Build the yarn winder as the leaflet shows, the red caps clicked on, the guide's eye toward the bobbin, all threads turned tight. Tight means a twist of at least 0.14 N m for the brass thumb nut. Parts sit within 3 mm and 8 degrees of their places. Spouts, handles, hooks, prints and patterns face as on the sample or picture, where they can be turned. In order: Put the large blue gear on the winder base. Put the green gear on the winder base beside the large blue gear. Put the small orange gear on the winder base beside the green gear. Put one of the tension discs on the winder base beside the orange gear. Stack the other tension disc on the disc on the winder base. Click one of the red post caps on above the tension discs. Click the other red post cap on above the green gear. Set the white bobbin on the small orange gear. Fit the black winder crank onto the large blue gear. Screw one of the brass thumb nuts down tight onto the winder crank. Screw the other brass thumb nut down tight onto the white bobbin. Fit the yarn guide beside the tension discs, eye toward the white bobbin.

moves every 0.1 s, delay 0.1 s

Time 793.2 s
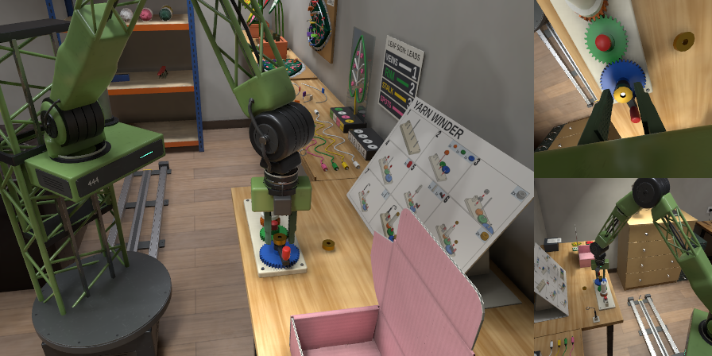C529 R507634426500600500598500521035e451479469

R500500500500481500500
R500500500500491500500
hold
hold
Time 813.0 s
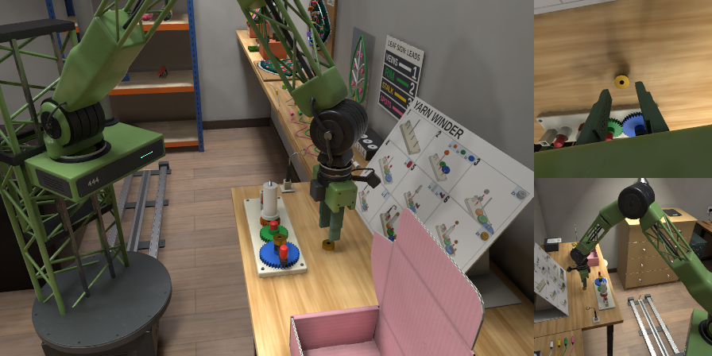C529 R534638437500600499536499407039e468489476

R500503500
hold
hold
hold
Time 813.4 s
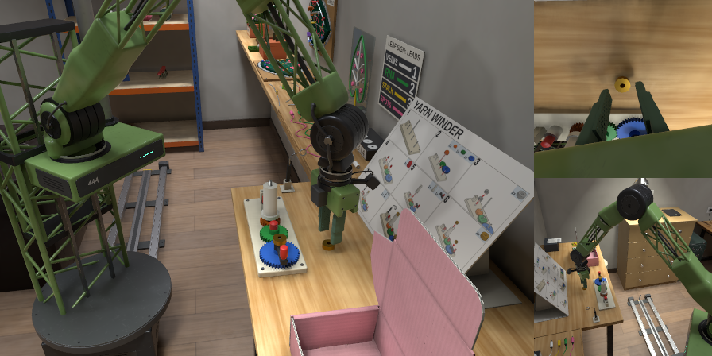C529 R534639437500600500541500409039e468489476

hold
R500504500500501500500
R500508501499502499500
R500513501499503499500
R500515500500502500500
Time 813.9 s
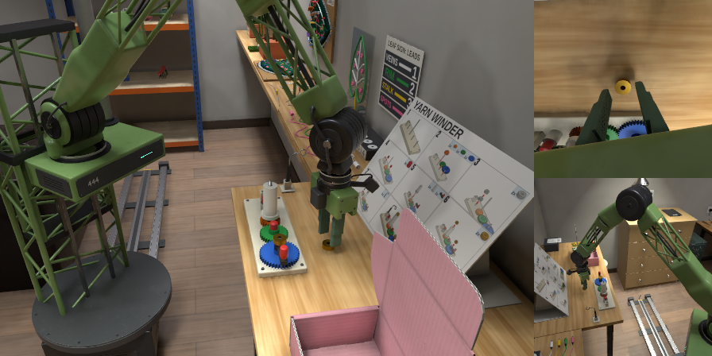C529 R534642437501600499538499408039e469491475

R500515499
R500510500
R500504501
R500502500
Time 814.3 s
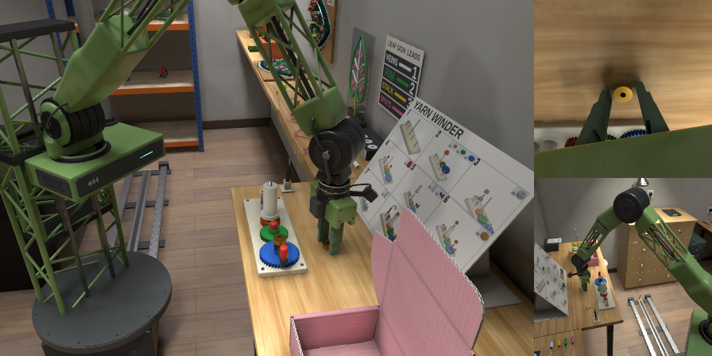C529 R534647437500600500538500407039e471493474

hold
R500500500500500500477
hold
hold
hold
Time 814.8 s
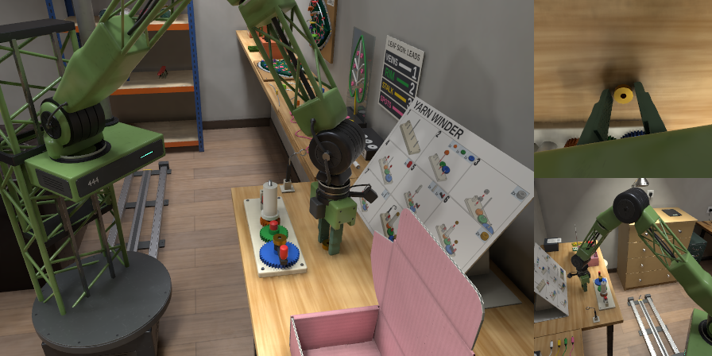C529 R534647437500600500538500407031e471493474

hold
hold
hold
hold
R500494500
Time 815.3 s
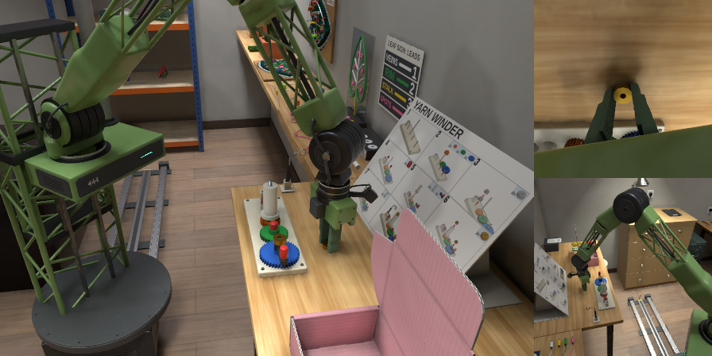C529 R534647437500600500538500407026e471493474

R500488500500497500500
R498479501500487500500
R496474502500477500500
R491468505500470500500
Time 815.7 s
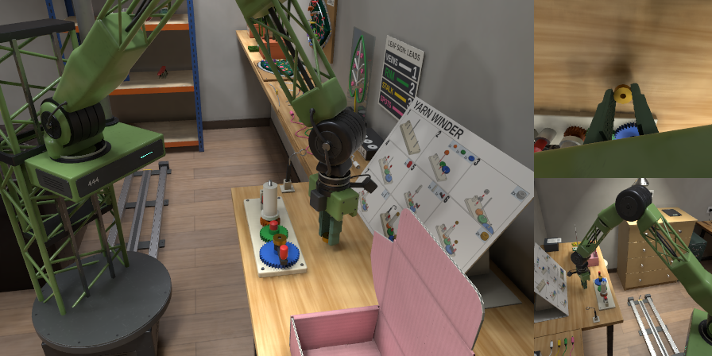C529 R533640437500600500550500413026e469490475

R487467508500466500500
R481469511500465501500
R478473513500464501500
R476476515500464500500
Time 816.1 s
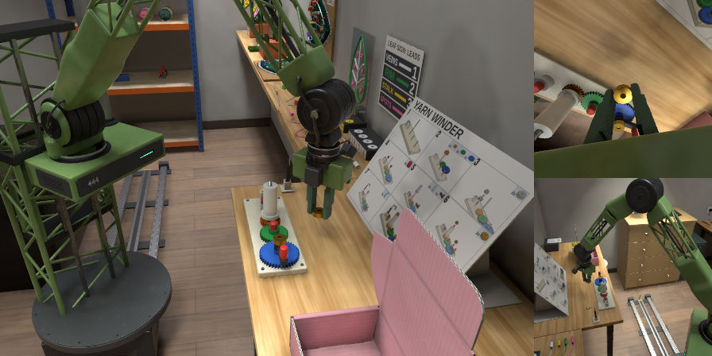C529 R527627441500600499586500449026e460480481

R474477515500465500500
R473478515500465501500
R473479516500464501500
R473479516500464501500
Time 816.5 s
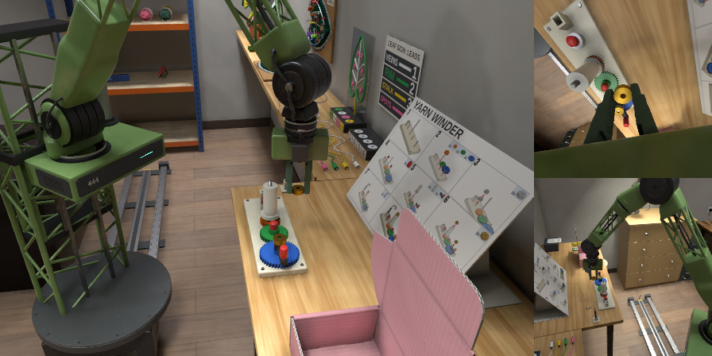C529 R514616449500600499600500508026e446467489

R473480516500465500500
R476490514501468500500
R479500512501472501500
R487507507500479501500
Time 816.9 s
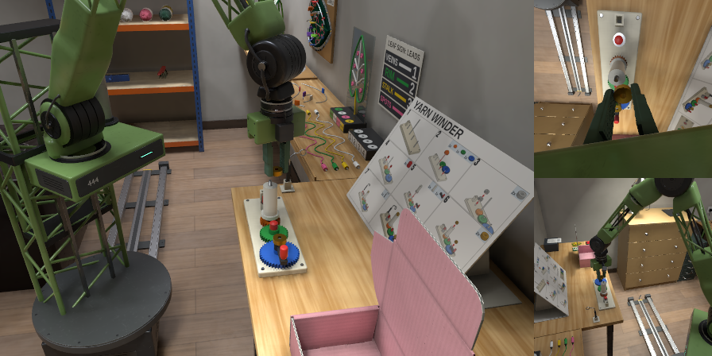C529 R504611454501600500587500550026e438461493

R495508503500487500500
R500506501
R501502500500499500500
hold
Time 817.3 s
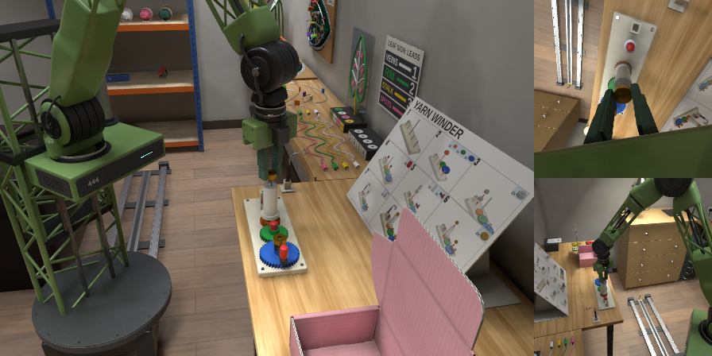C529 R502613456500600500577500563026e438461493

R500500500
hold
hold
hold
R500502500
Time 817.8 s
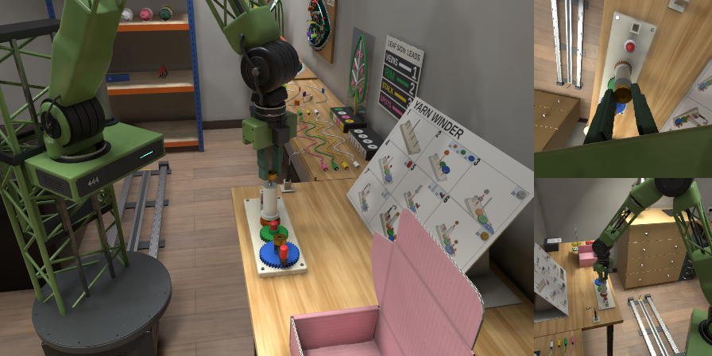C529 R502613456500600500577500563026e438461493

R500504500
R500506500
R500506500
R500506500
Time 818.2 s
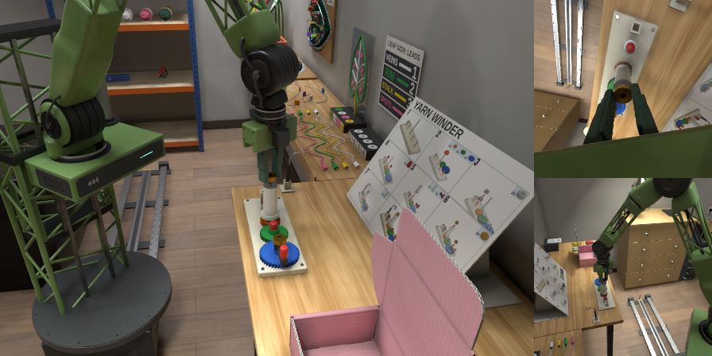C529 R502616456500600500577500563026e439462493

R500505500
hold
R500501500500503500500
R500501500500517500500
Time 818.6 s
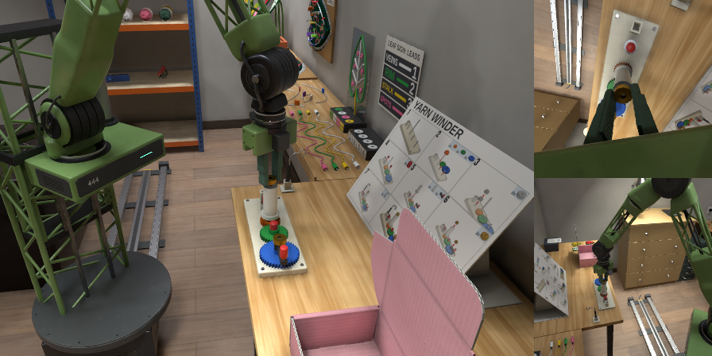C529 R502617456500600500578500563026e440462492

R500501500500532500500
R500501500500540500500
R500501500500542500500
R500501500500542500500
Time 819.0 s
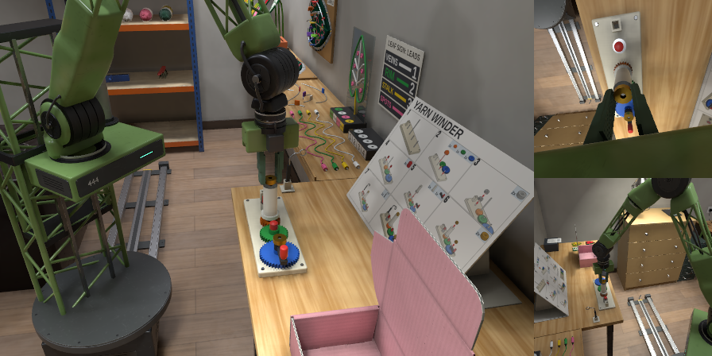C529 R502617456500600499598500520026e440462492

R500501500500541500500
R500501500500541500500
R499501500500542500500
R499501500500542499500
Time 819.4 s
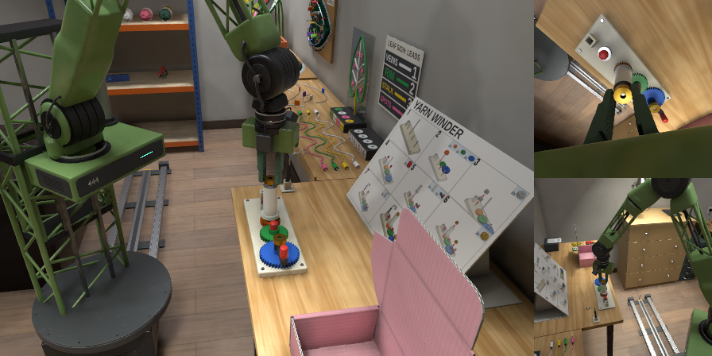C529 R502617456500600499591500460026e440463492

R499501500500541499500
R499501500500541500500
R499501500500542500500
R499501500501542500500
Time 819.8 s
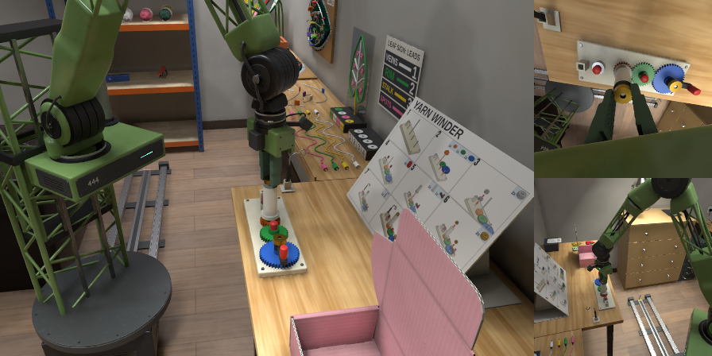C529 R502617456500600499551499414025e440463492

R499501500501542500500
R499501500500542500500
R499501501500541500500
R499501501500541500500
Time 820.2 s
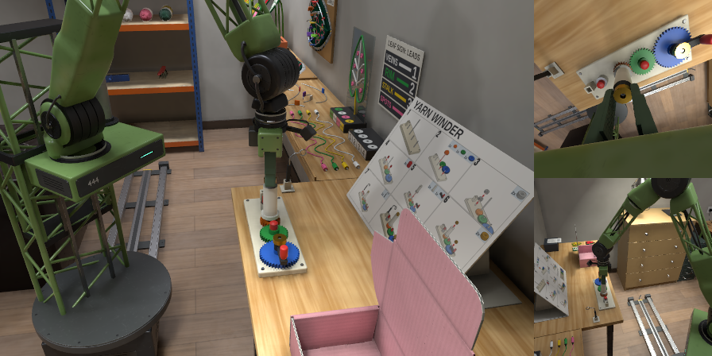C529 R502617456500600499483499401025e440463492

R499501500500542500500
R499501500500542499500
R499501500500541499500
R499501501501541500500
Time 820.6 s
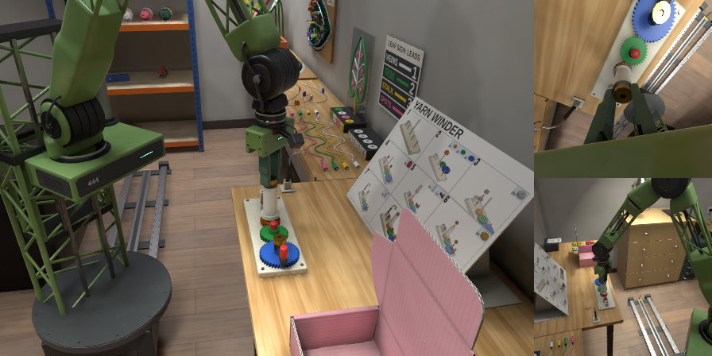C529 R502617456500600499434499425025e440463492

R499501501501542500500
R499501501500542499500
R499501501500541499500
R499501501500541499500
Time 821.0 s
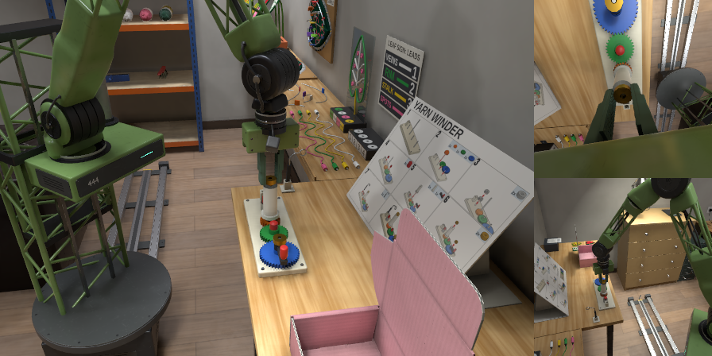C529 R502617456500600499403500477025e440463492

R500501501501542500500
R500501501501542499500
R500501500500542499500
R500501500500541500500
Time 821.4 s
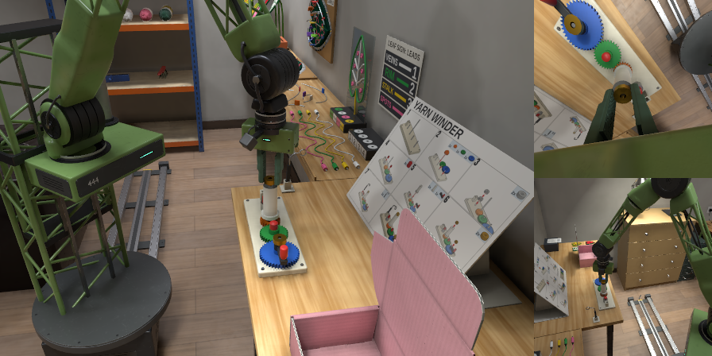C529 R502617456500600500408500538025e440463492

R500501501500541500500
R500501501500542499500
R500501501500542499500
R500501500500541500500
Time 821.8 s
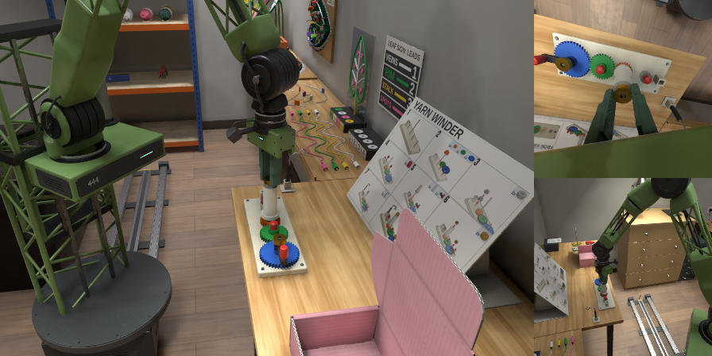C529 R502617456500600500447500585025e440463492

R500501500500541500500
R500501500500542499500
R500501501500542500500
R500501501500530500500
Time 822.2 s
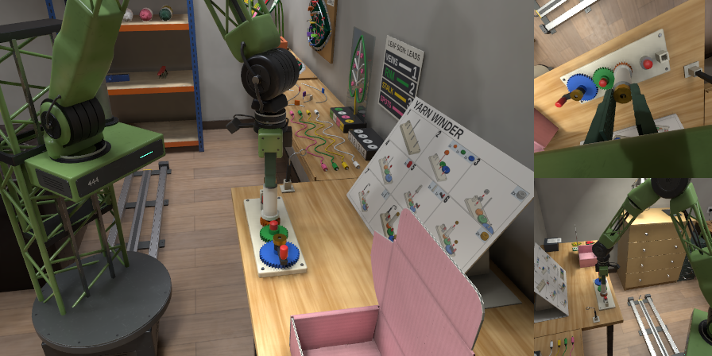C529 R502617456500600500515500599025e440463492

R500501500500513500500
R500501500500504500500
hold
hold
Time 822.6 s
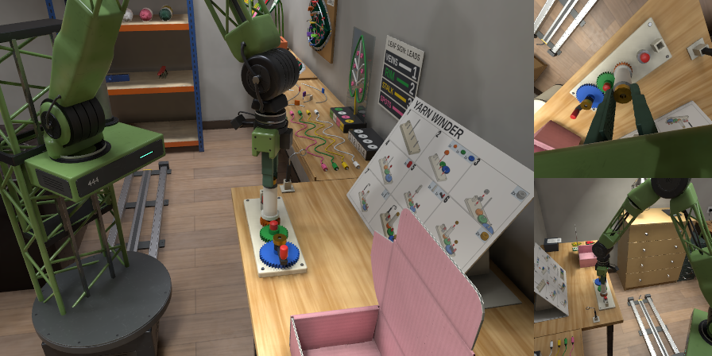C529 R502617456500600500527500596025e440463492

R500500500500500500510
R500500500500497500500
R500500500500482500500
R500500500500467500500
